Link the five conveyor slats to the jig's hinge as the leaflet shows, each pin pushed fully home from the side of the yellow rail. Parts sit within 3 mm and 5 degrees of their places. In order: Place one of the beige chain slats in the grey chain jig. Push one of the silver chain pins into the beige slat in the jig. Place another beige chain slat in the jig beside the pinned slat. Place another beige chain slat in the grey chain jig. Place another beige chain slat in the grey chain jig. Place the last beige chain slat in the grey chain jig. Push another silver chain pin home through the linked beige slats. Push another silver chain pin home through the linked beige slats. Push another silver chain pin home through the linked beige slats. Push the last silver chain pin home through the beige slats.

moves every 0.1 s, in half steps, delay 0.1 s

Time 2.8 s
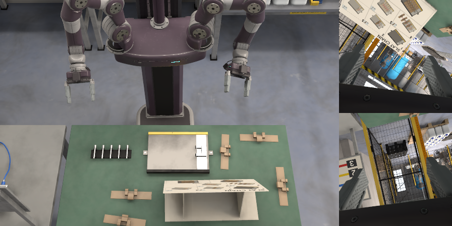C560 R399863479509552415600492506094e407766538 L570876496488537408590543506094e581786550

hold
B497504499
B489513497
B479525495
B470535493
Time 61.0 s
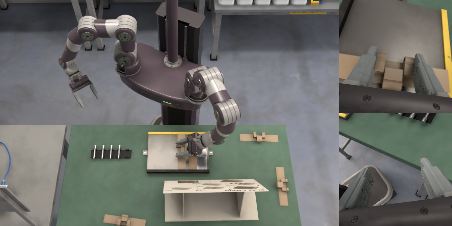C560 R395920513545564438419500442077e407824550 L502938456423564501500498600057e551833448

hold
hold
hold
L500496503
L501494506
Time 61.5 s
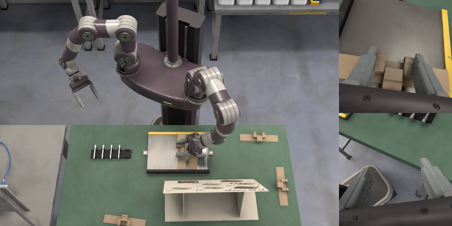C560 R395919513545564438419500442077e407824550 L502938456423564501500498600057e551833448

L502494504
L502494501
hold
hold
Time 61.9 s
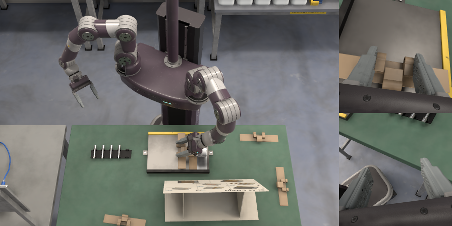C560 R395919513545564438419500442077e407824550 L503937456423564501500498600057e551832448

hold
L498498499
L498500496497500500500
L499502494
L501500496
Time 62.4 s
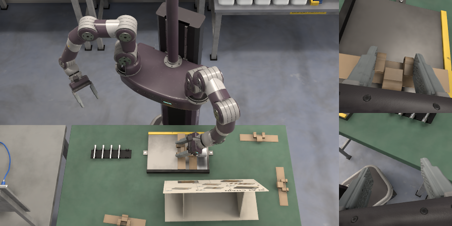C560 R395919513545564438419500442077e407824550 L502938456423564501500499600057e551833448

hold
L501498498
L501500498
L501500496
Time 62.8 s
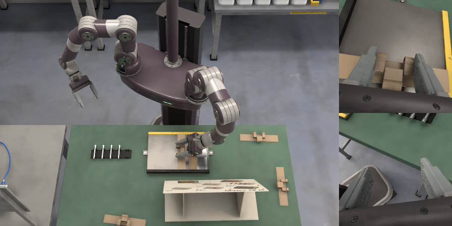C560 R395919514545564438419500442077e407824550 L502938455423564501500499600057e551833448

L501500496498500499500
L500500500500500500500
hold
hold
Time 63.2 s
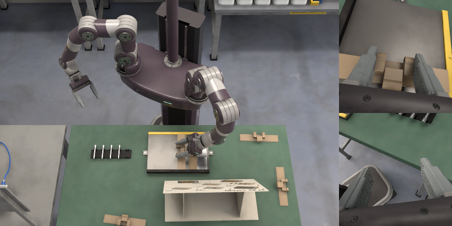C560 R395919513545564438419500442077e407824550 L502938455423564501500499600057e551833448

hold
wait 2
L502498501498500499500
L502502501
L502508501
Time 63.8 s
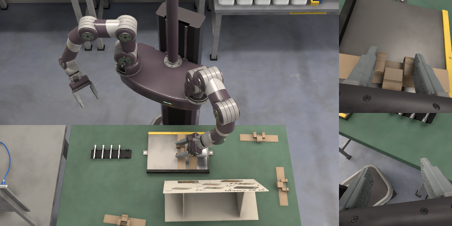C560 R395919513545564438419500442077e407824550 L502938455423564500500499600057e551833448

hold
L504502501
L509500502
L512500501
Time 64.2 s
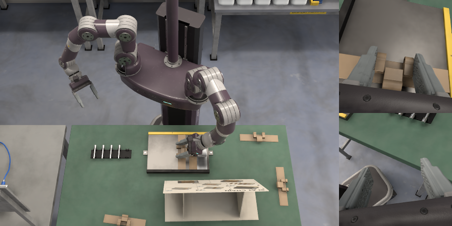C560 R395919513545564438419500442077e407824550 L503939455423564500500500600057e552834448

L512500501
L512500501
L512500501
L512500501
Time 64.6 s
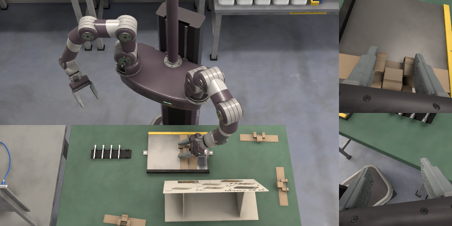C560 R395919513545564438419500442077e407824550 L506939455423564500500500600057e554834449

L512500501
hold
hold
hold
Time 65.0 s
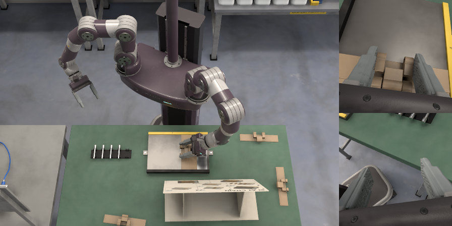C560 R395919513545564438419500442077e407824550 L507939455423564500500500600057e556834449

L503500500501500498520
hold
L500498500
hold
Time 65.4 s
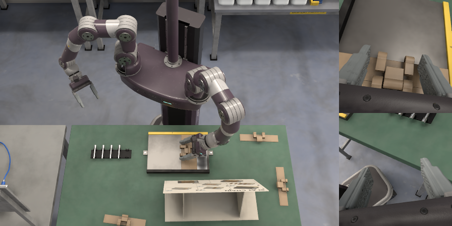C560 R395919513545564438419500442077e407824550 L507939455423564501500500600077e555834449

hold
hold
hold
L500486503
L502468501
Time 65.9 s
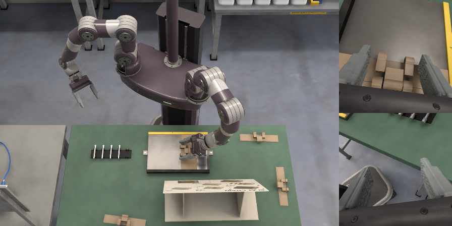C560 R395919513545564438419500442077e407824550 L507939455423564501500499600077e555832449

L511450498500494500500
L525440496500488500500
L549452491501478498500
L569472484501468498500
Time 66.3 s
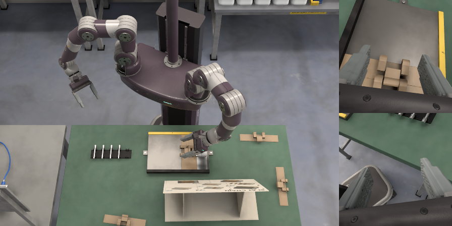C560 R395919513545564438419500442077e407824550 L511928455424565496494499600077e558821457

L581488480500462497500
L584494480501460496500
L584496480502460497500
L584498480502462497500
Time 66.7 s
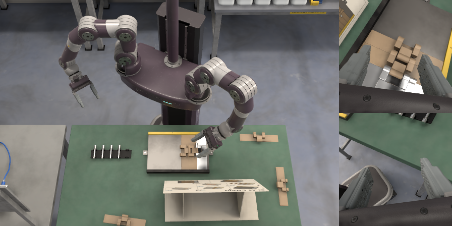C560 R395919513545564438419500442077e407824550 L531925450431567473462499593077e570818468

L586498481501462496500
L586496481502460494500
L586496481504460495500
L586496481502460497500
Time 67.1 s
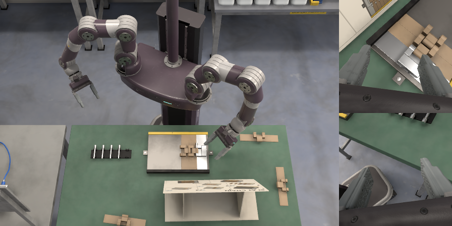C560 R395919514545564438419500442077e407824550 L547925447441569457440499580077e576816477

L587496482502460497500
L586496484504460495500
L589496484504460495500
L589496484502460497500
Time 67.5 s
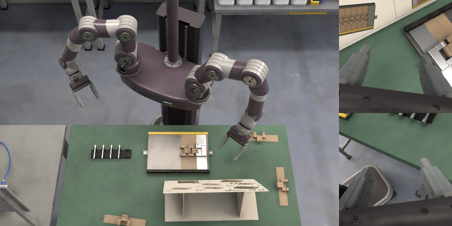C560 R395919514545564438419500442077e407824550 L565924443458571444420499559077e579815483

L588496485504460498500
L588496485505460496500
L588496485505460496500
L589496486504460498500
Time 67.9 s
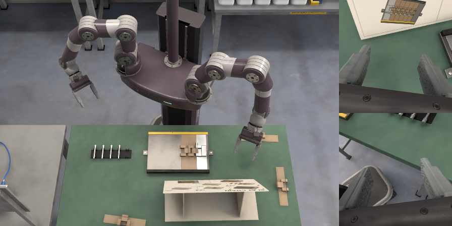C560 R395919514544564438419500442077e407824550 L584923440476573436406499534077e581815486

L588496488504460498500
L587496487504460498500
L584496487504460498500
L578498488504460498500
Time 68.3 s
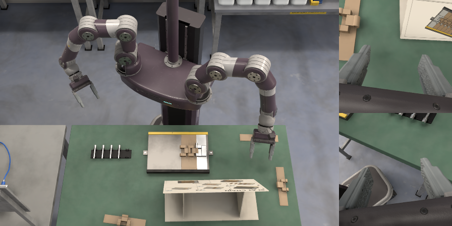C560 R395919514544564438419500442077e407824550 L603922437496575434400498505077e582815486

L572498486504460498500
L565496483504460498500
L553498482506460499500
L546500482506460499500
